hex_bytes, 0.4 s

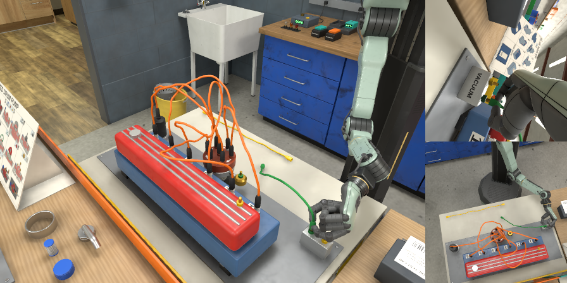R 268 719 582, -94 35 -1, 2 2 -100, 2, tips 23 41 128, 25 69 130, 8 54 76, -14 52 67. Base. Camera 1618, 0 59 81, 100 1 0

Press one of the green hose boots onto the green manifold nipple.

8097F98098547F9833FFF81989678D82378B792800800800800800800800800800
